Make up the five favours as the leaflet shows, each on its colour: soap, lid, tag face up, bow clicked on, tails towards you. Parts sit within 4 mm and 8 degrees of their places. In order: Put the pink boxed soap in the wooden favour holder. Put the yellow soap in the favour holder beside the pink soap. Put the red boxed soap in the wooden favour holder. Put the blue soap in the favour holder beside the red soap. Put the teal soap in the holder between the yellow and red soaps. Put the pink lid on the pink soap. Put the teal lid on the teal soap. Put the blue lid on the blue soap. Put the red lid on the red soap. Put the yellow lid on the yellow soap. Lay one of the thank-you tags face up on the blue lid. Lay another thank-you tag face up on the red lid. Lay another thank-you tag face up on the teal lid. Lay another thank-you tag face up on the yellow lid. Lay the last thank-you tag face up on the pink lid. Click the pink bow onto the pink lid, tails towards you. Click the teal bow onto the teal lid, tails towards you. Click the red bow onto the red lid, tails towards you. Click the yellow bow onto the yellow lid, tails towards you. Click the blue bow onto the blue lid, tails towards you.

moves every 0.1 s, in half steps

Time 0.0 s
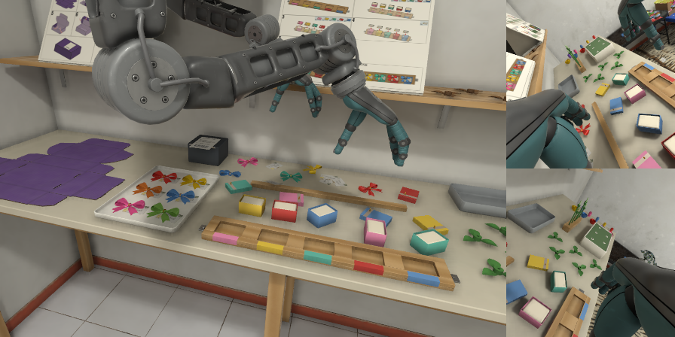C525 R564557402499600501597501475096t515488623i521606624m504606625r487607622e468517352 L532553464500600501403500525096t515512623i521394624m504394625r487393622e435476514

hold
B500496500
B500486500
B500472500
B500459500
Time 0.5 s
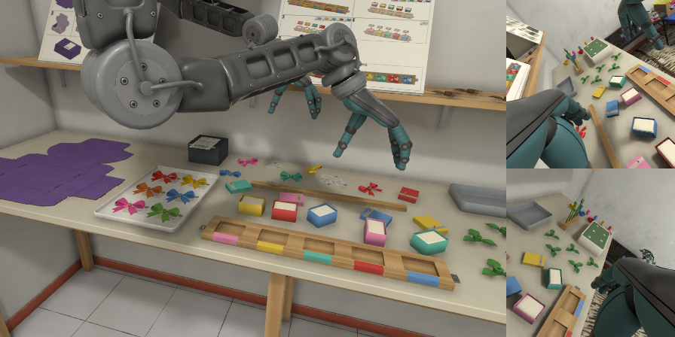C525 R562557395499600501597501475096t515488623i521606624m504606625r487607622e466517347 L530553457500600501403500525096t515512623i521394624m504394625r487393622e433476509

B500449499
B500442499
B500437500
B500437500
B500440500
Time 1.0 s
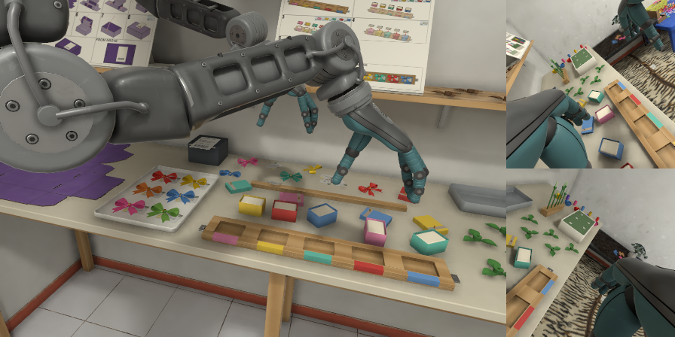C525 R553557363499600500597501475096t515488623i521606624m504606625r487607622e458517317 L522553425500600500403500525096t515512623i521394624m504394625r487393622e426476479

B500447499
B500456499
B500468500
B500481500
B500494501
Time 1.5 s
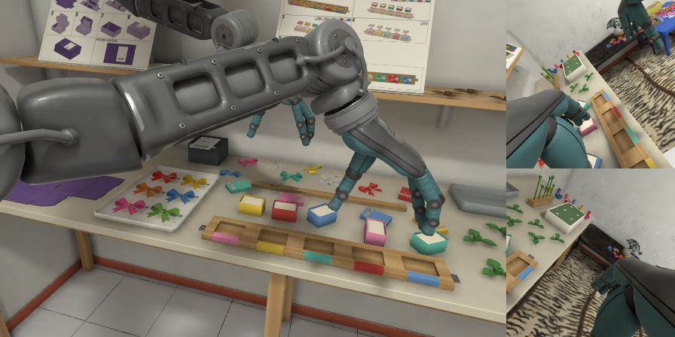C525 R549557345499600501597501475096t515488623i521606624m504606625r487607622e453517297 L518553407500600501403500525096t515512623i521394624m504394625r487393622e420476458

B500501505
B500502512
B500500520
B500499528
B500499535
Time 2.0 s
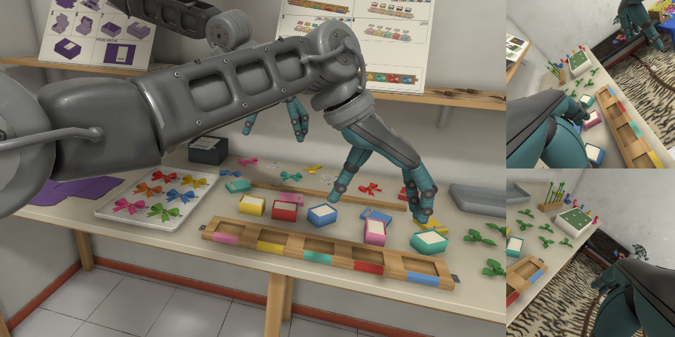C525 R550557353499600501598501481096t515488623i521606624m504606625r487607622e456517297 L514553412500600501402500519096t515512623i521394624m504394625r487393622e415476457

B500499541
B500500547
B500500554
B500500560
B500500564
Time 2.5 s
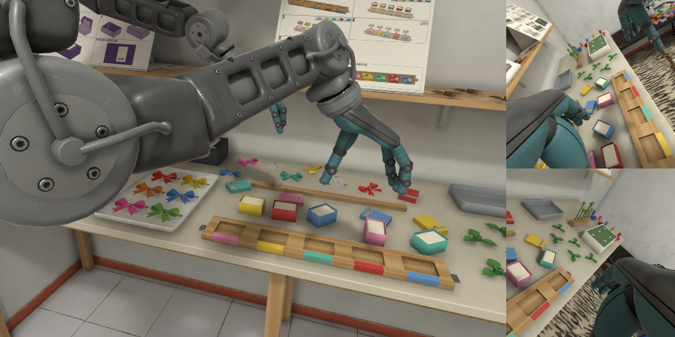C525 R550557370499600500600501498096t515488623i521606624m504606625r487607622e468517298 L505553422500600501400500502096t515512623i521394624m504394625r487393622e398476448

B500500569
B500500573
B500500577
B500500580
B500500583
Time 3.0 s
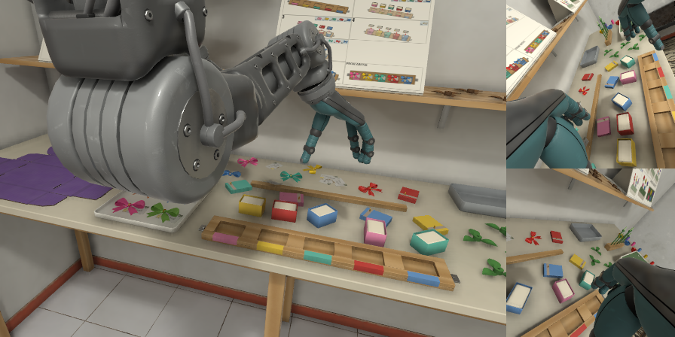C525 R543557398499600500596501528096t515488623i521606624m504606625r487607622e485517305 L484553435500600501404500471096t515512623i521394624m504394625r487393622e377476430

B500500584
B500500585
B500500585
B500500585
B500500585
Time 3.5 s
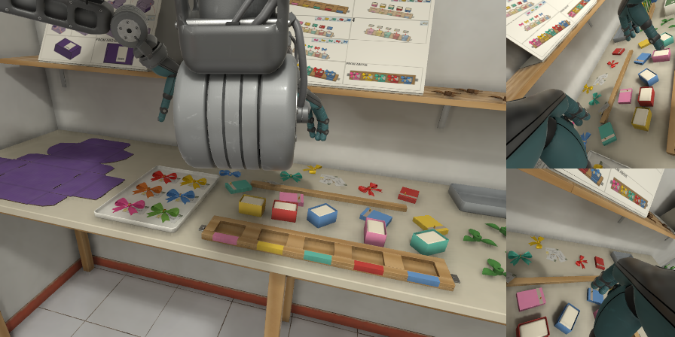C525 R529557422499600500584501554096t515488623i521606624m504606625r487607622e501517317 L462553440500600501416500445096t515512623i521394624m504394625r487393622e359476402

B500500583
B500500581
B500500578
B500500574
B500500570
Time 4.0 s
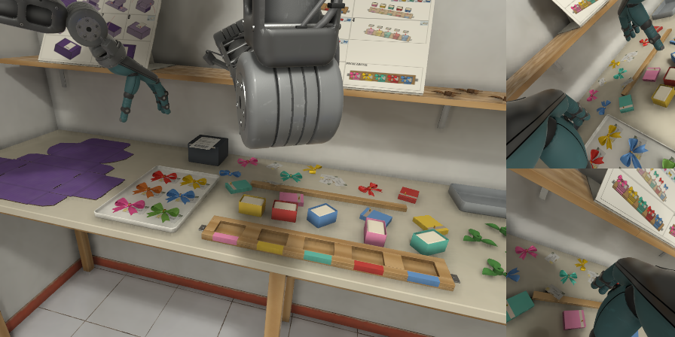C525 R508557441499600499564501577096t515488623i521606624m504606625r487607622e512517333 L438553439500600501436500423096t515512623i521394624m504394625r487393622e351476373

B500500566
B500500561
B500500555
B500500549
B500500543
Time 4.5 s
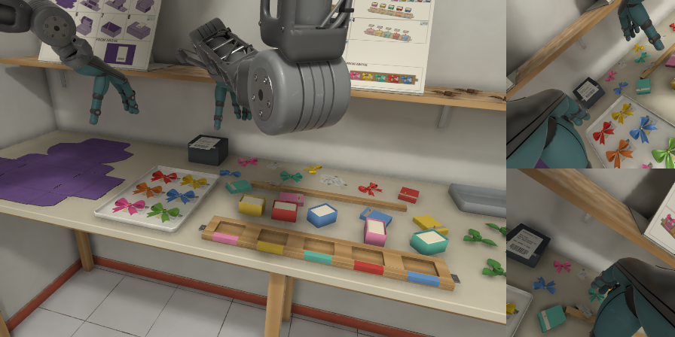C525 R487557452499600499545501590096t515488623i521606624m504606625r487607622e516517346 L421553434500600500456500410096t515512623i521394624m504394625r487393622e351476350

B500500536
B500500529
B500500522
B500500514
B500500507
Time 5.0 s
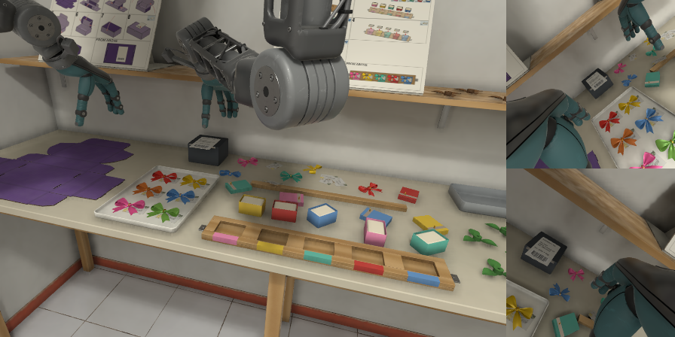C525 R479557454499600499537501593096t515488623i521606624m504606625r487607622e517517353 L414553431499600500464500407096t515512623i521394624m504394625r487393622e353476340

hold
hold
R517494489500496500500e533498496 L497498521
R535488478500490500500e567496490 L490498544
R556482469500486500500e581492475 L487494565
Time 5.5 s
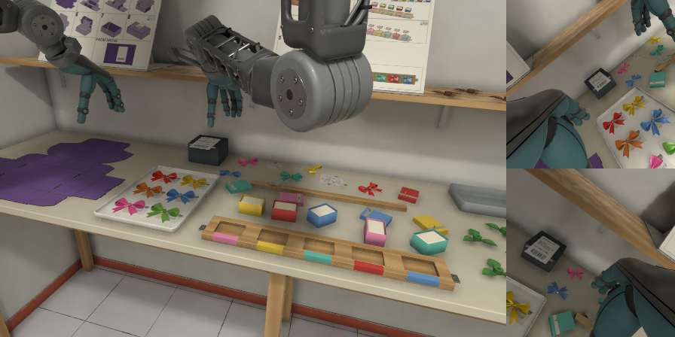C525 R484556451500600500532500595096t515488623i521606624m504606625r487607622e524517352 L413553437500600500464500407096t515512623i521394624m504394625r487393622e351479343

R567480460500482500500e580486459 L481486578
R577478454500480500500e587478447 L474470585
R587474450500478500500e596468442 L467456587500502500500
R587472447498478501500e600456441 L457448582
R587474447498478501500e603442442 L446448575
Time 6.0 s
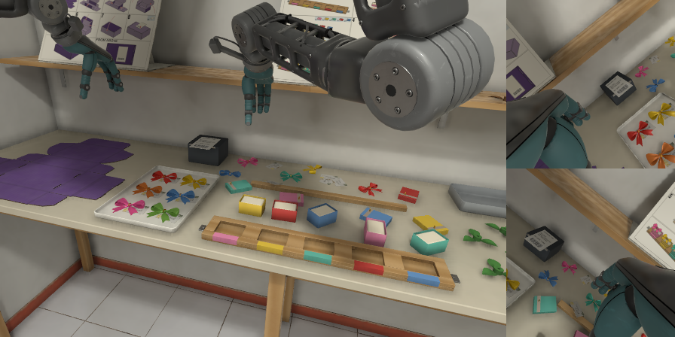C525 R506549438499600500513500599096t515488623i521606624m504606625r487607622e549510338 L404542459500600500463500407096t515512623i521394624m504394625r487393622e341484364

R589474446500478500500 L431452560
R589474446500478500500 L418456542e470462509
R586474445500478500500 L408464511500500500500e499474458
R589472446499476498500 L406472482e530486420
R591472445499476498500 L407480455e552492399
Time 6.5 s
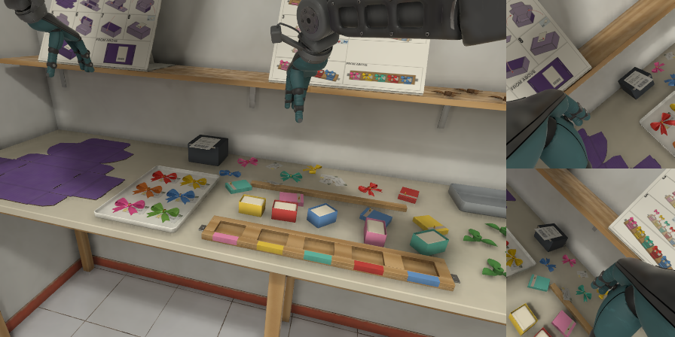C525 R527542425500600500494500600096t515488623i521606624m504606625r487607622e576484323 L383533465500600500464500407096t515512623i521394624m504394625r487393622e337477361

R588474449500478500500 L414486443500502500500e564496400
R582476453498480501500 L427492437e571498410
R573478458500482500500 L438494440e571500425
R571478459500482500500e538314542 L444496441501500502500e572502438
R575476455500480500500e516318547 L446498442e573506447
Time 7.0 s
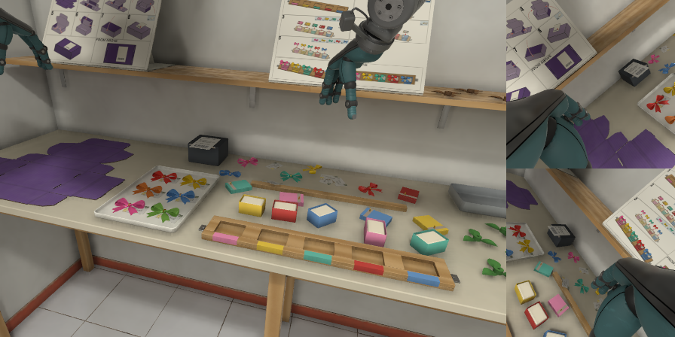C525 R549535411500600500473500596096t515488623i521606624m504606625r487607622e593438324 L362530447500600500463500407096t515512623i521394624m504394625r487393622e355476338

R582474453499480498500 L453498445500500500500e569510459
R574476453498482501500 L461500454e558514473
R563480460498484501500 L472500468e543512485
R551484468500486500500 L488500484e522506493
R534490479500490500500
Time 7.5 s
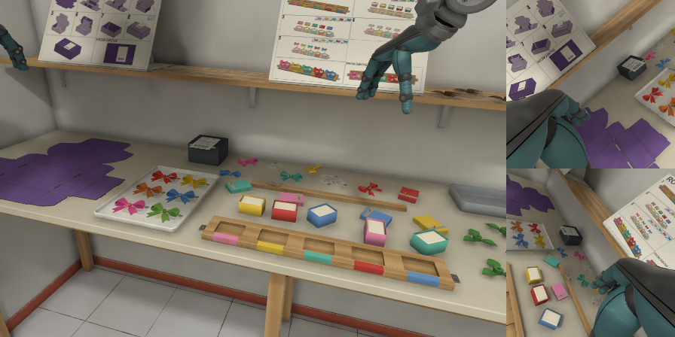C525 R567530401500600501459499591096t515488623i521606624m504606625r487607622e590409330 L355530438500600500463500407096t515512623i521394624m504394625r487393622e369479331

R517496489
hold
hold
hold
R500502500 L500502500
R499508498e499506503 L500508500e500510500
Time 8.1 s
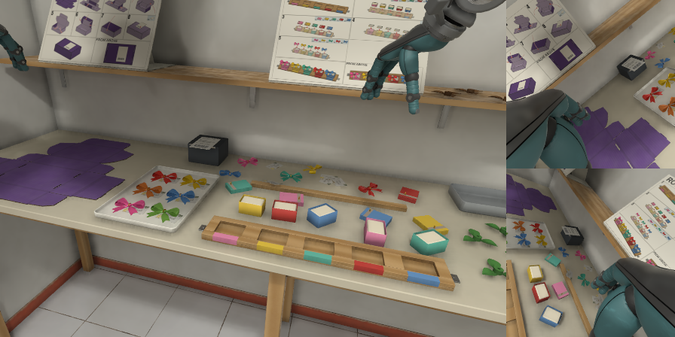C525 R568530400500600500458500591096t515488623i521606624m504606625r487607622e589407331 L355531438500600500463500407096t515512623i521394624m504394625r487393622e369479331

R500520500e498518501 L500520500e500522500
R498532501e498532501 L500532500e499534498
R500542500e500542500 L500542500e500540500
R500550500e503550501 L500550500e503544501
R500552500e504554500 L500552500e503544501
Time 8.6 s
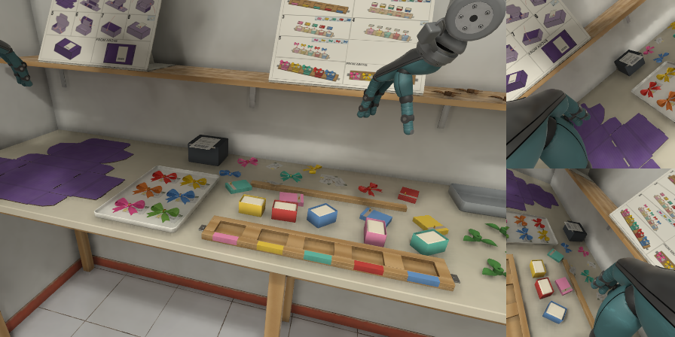C525 R568541400500600500458500591096t515488623i521606624m504606625r487607622e589416331 L355541438500600500463500407096t515512623i521394624m504394625r487393622e369488331

R500546500e502548499 L500548500e502542499
R500540500e500540500 L500540500e500540500
R500538500e500538500 L500538500e500540500
R500538500e500538500 L500538500e500540500
R498540501e500540500 L499540498e500540500
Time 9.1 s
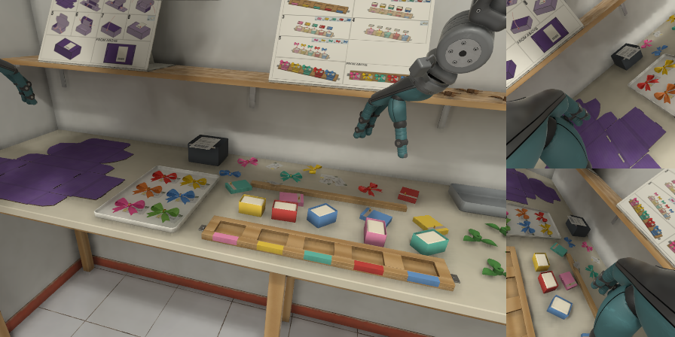C525 R568552400500600500459500591096t515488623i521606624m504606625r487607622e590427331 L355553438500600500463500407096t515512623i521394624m504394625r487393622e369499332

R500542500e500542500 L500542500e500540500
R500540500e500540500 L498540501e500540500
R500536500e499536498 L500536500e500538500
R500536500e499536498 L500536500e499538498
R500538500e498538501 L500538500e499540498
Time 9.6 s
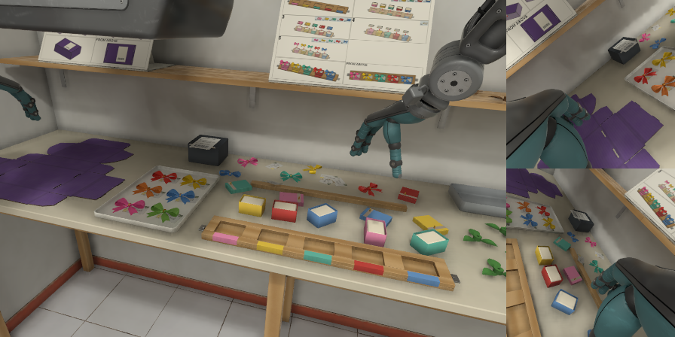C525 R568562400500600500458500591096t515488623i521606624m504606625r487607622e590438331 L355563438500600500463500407096t515512623i521394624m504394625r487393622e369509332

R500542500e500542500 L500542500e500542500
R500542500e500542500 L500542500e502542499
R500542500e500542500 L500542500e500540500
R500538500e500538500 L500538500e499540498
R500532500e496532500 L500532500e499538498
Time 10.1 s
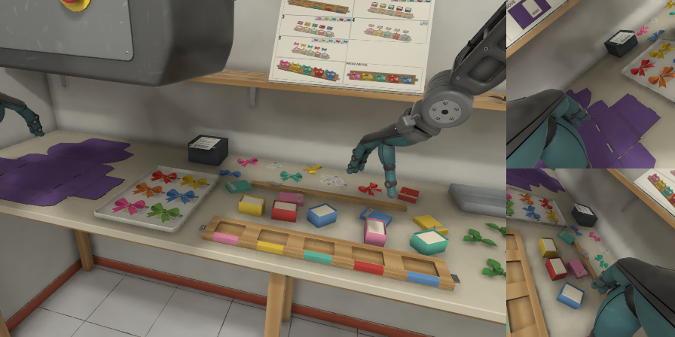C525 R568573400500600500458500591096t515488623i521606624m504606625r487607622e590449331 L355574438500600500463500407096t515512623i521394624m504394625r487393622e369520332

R500520500e496520500 L500520500e499530498
Re496508500 L500508500e499514498
hold
R500502500
hold
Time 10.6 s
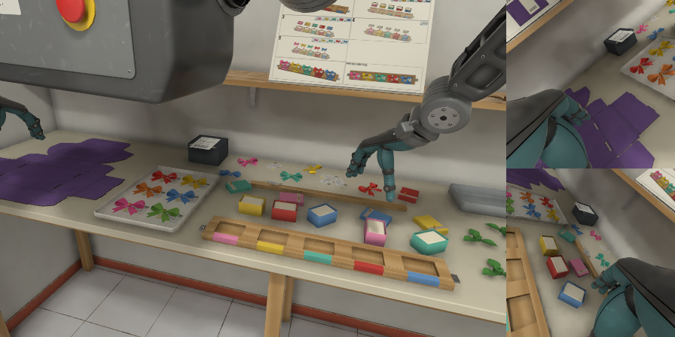C525 R568575400500600500458500591096t515488623i521606624m504606625r487607622e589451331 L355575438500600500464500407096t515512623i521394624m504394625r487393622e368524331

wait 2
Rr500499500
Ri501500500m501500500r500480501
Ri502500500r501448487
Rm502500500r502436457
Ri502500500r502456447
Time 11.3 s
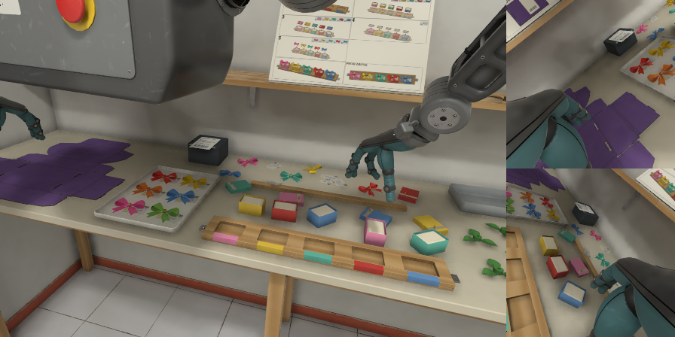C525 R568575400500600500458500591096t515488623i523606624m505606625r489546596e589452331 L355575438500600500463500407096t515512623i521394624m504394625r487393622e368524331

Rr502484459
Rr501498485
Rr500500494
Rr500500497 B501500500
B509501500
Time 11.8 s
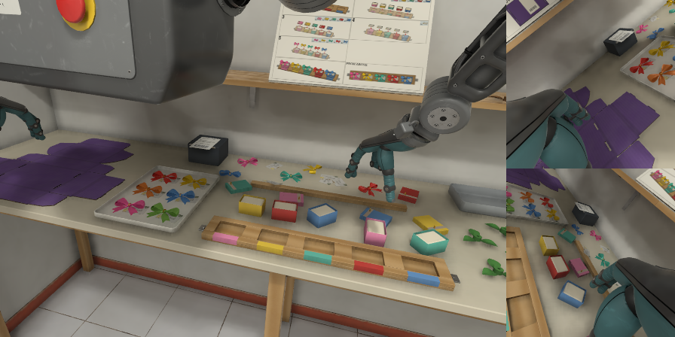C525 R568575400500600500458500591096t515488623i524605624m506606625r490540567e589452331 L355575438500600500463500407096t515512623i521394624m504394625r487393622e369524331

B522503500
B538504500
B550506500
B555507500
B555506500
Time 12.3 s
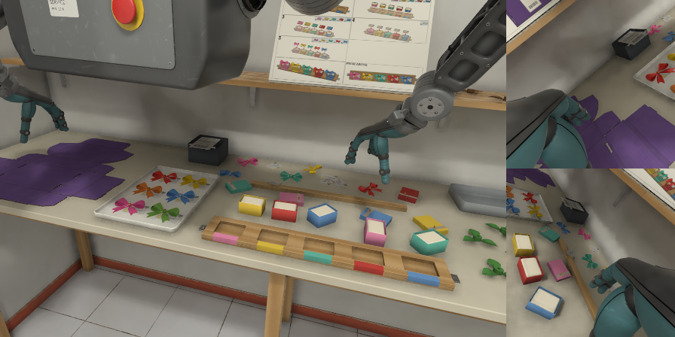C525 R573575420500600500458499591096t515488623i524605624m506606625r490540566e594452351 L360575458500600500464500407096t515512623i521394624m504394625r487393622e374524351

B549506500
B537505500
B522502500
L497502492500500500500
L500502493
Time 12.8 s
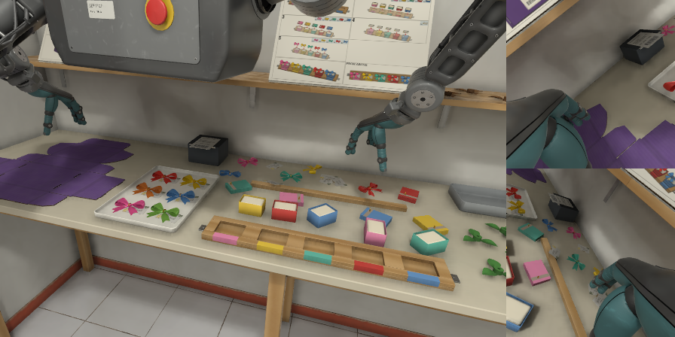C525 R578575437500600500458500591096t515488623i524605624m506606625r490540566e599451368 L365576474500600500463500407096t515512623i521394624m504394625r487393622e378524368

hold
hold
hold
hold
hold
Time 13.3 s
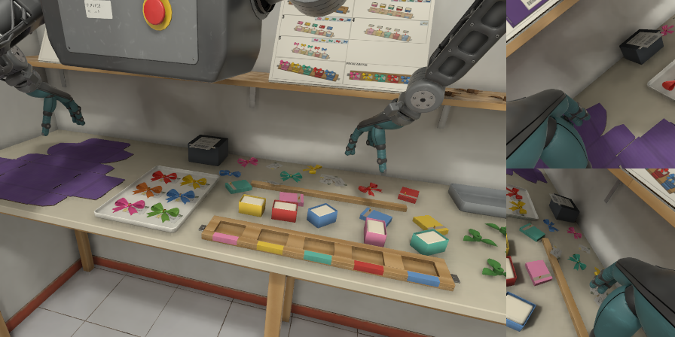C525 R577575436500600500458500591096t515488623i524605624m506606625r490540566e599452367 L364575474500600500464500407096t515512623i521394624m504394625r487393622e378524367

L500498500
R500502500e504502500 L500494500e500494500
R500502500e506504498 L500486500e500484500
Re511504498 L500478500e500476500
Re511504498 L500470500e500470500
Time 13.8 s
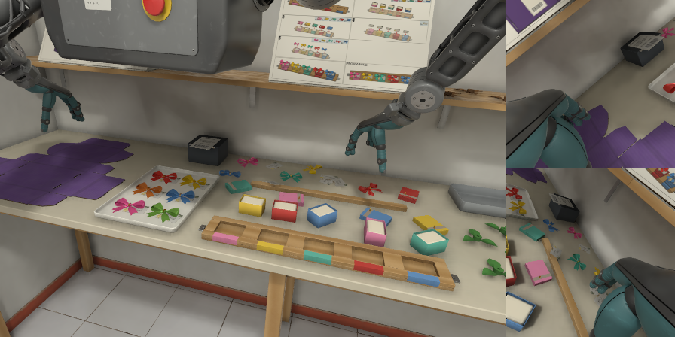C525 R577575436500600500458500591096t515488623i524605624m506606625r490540566e600452367 L364572474500600500464500407096t515512623i521394624m504394625r487393622e378521367

Re512504500 L500466500e500466500
Re512504500 L500462500e500462500
Re511504498 L500462500e500460500
Re509504499 L500464500e500462500
Re506502498 L500468500e500466500
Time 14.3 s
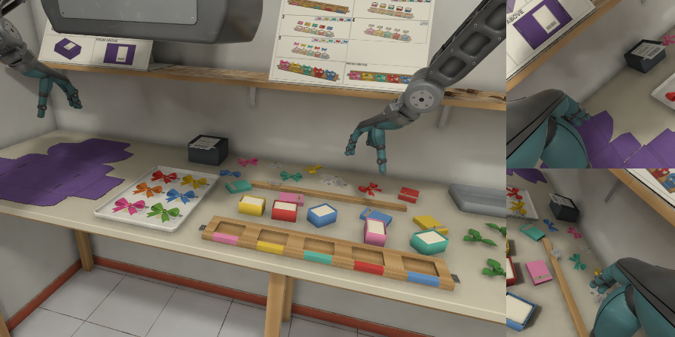C525 R577575436500600500458500591096t515488623i524605624m506606625r490540566e603452367 L364563474500600500464500407096t515512623i521394624m504394625r487393622e378511367

Re506502498 L500472500e500472500
R500498500e503500498 L500478500e500478500
L500486500e500486500
hold
hold
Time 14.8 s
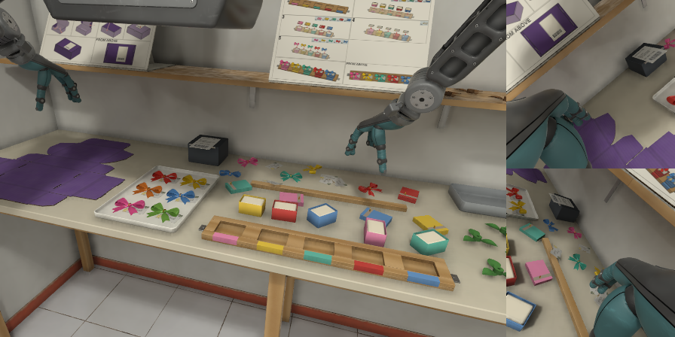C525 R577575436500600500459500591096t515488623i524605624m506606625r490540566e603453366 L364558474500600500463500407096t515512623i521394624m504394625r487393622e378506367

R498500497500506500500t500502501i500497501m500498500
R493504493500514500500t500512501i500485501m500488500
R489506490500516500500t500511501
R487506491500516500500t500514501i500489500m500488500
R489506493500518500500t500512500i500491500m500488500
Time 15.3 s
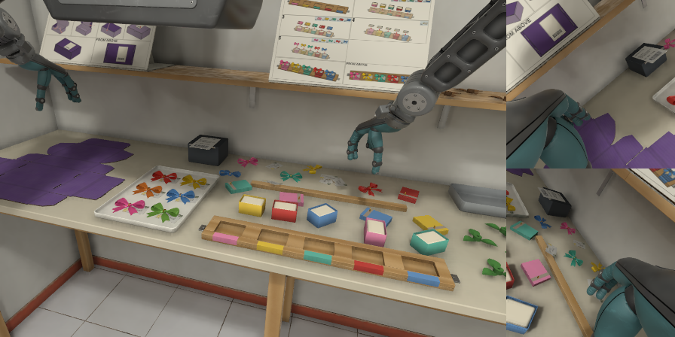C525 R575576434500600500470500595075t515501625i524590626m506593625r490540566e602457358 L364558474500600500463500407096t515512623i521394624m504394625r487393622e378506367

R489506493500520500500t500506500i500496500m500489500
R489506490500520500500t500505500i500496500m500495500
R488506489500520500500t500503500
R486510485500526500500t500514499i499494500m500496499r500500498
R483512485500534500500t500502500i500499500m500498500r500500499
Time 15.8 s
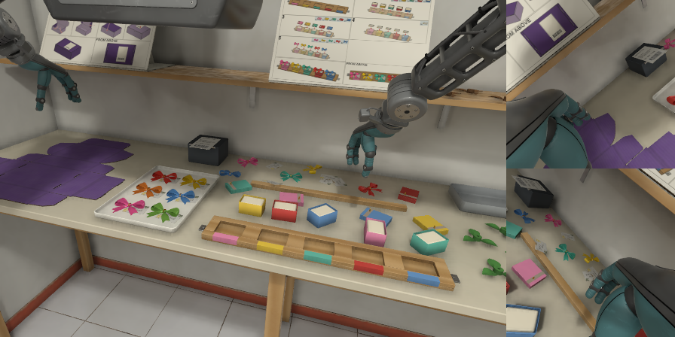C525 R572578431500600500491500600054t515514624i523583626m506584625r490540565e600461353 L364558474500600500464500407096t515512623i521394624m504394625r487393622e378506367

R483512485500538500500t500513499i500493499m500492499r500500498
R485512484500538500500t500495500i500502499m500501500r500500501
R488512481502538499500i500502500
R489514483502538499500
R489514483500536500500t500496500
